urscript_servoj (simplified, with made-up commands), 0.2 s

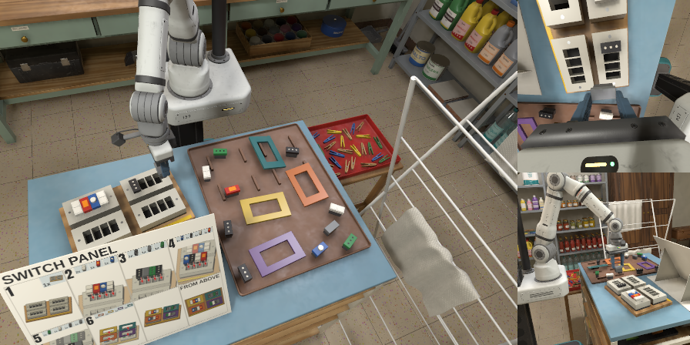R joints 24 15 121 1 44 57, 452 -169 988, 0 1 -100, -99 -15 0, 44. Torso joints 505. Base. Camera 1052 -190 1779, -51 28 -81, 35 93 10
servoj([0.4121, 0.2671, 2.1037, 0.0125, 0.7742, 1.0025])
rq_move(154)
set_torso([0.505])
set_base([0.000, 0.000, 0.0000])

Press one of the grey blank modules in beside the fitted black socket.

servoj([0.5097, 0.2973, 2.0869, 0.0033, 0.7595, 0.8821])
rq_move(175)
